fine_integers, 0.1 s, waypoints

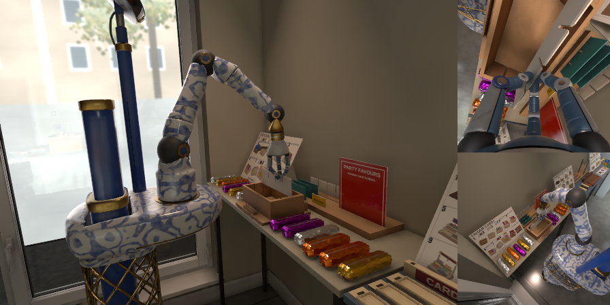R 473 -23 152, 7 1 -100, 100 0 7, 0, tips 0 -9 146, 5 4 146, -5 4 146. Base. Camera -108 -944 449, 36 92 -18, 93 -38 -5
47272,-2301,15171,21898,21886,904,0,0,-909,14569,507,372,14579,-493,369,14573,0,0,0

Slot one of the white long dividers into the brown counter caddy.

47267,-2287,12854,21895,21891,906,2971,0,1520,12957,-2359,-1315,11909,2362,-1323,11907,10,56,-5
